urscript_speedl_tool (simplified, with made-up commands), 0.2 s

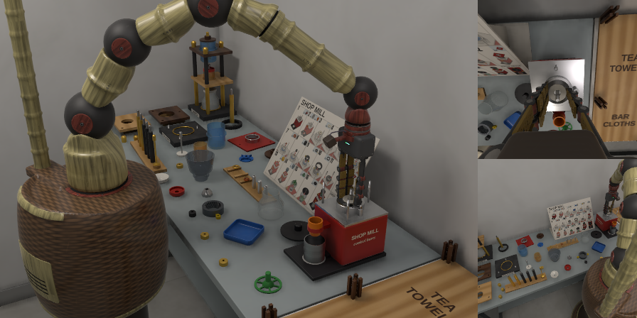R 283 726 1299, -1 100 0, 45 0 -90, 41. Camera 907, -1 43 90, 100 2 0

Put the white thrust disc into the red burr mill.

speedl(in_tool([0.000, 0.000, 0.000, 0.00, 0.00, 0.00]), a=5)
rq_move(149)
